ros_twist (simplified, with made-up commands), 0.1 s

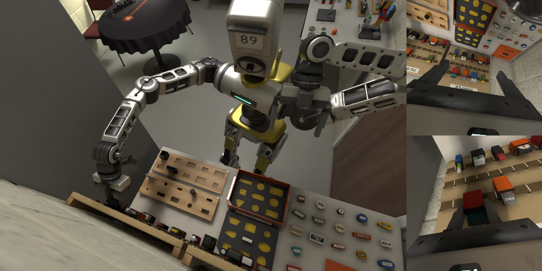R 685 -128 302, 47 16 -87, -32 95 0, 42. L 196 227 467, 49 21 -84, -40 92 0, 110. Base. Camera 565 285 969, -33 -43 -84, -64 76 -13

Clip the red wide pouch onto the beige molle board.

right_twist: {linear: {x: -0.008, y: -0.002, z: -0.082}, angular: {x: 0.00, y: 0.00, z: 0.00}}
right_gripper: {position: 0.036}
left_twist: {linear: {x: 0.000, y: 0.000, z: 0.000}, angular: {x: 0.00, y: 0.00, z: 0.00}}
left_gripper: {position: 0.110}
cmd_vel: {linear: {x: 0.000, y: 0.000}, angular: {z: 0.00}}
